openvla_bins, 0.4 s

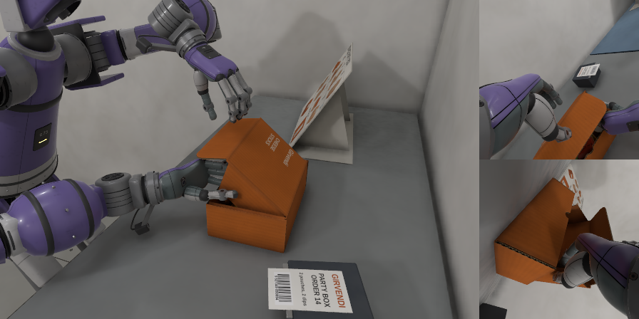R -13 63 681, 89 22 -39, 44 -55 71, 0, tips 15 43 123, 19 55 125, 4 57 125, -12 58 121. L -33 -90 706, 21 90 39, -71 -13 69, 48, tips 15 -15 125, 21 -78 125, 4 -78 125, -12 -79 122. Base. Camera 1336, 0 -88 -47

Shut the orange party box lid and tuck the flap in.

128 128 128 128 128 128 0 128 128 128 128 128 128 128 128 128 128 128 128 128 160 118 129 114 131 128 128 128 128 128 128 128 128 128 128 128 128 128 128 128 128
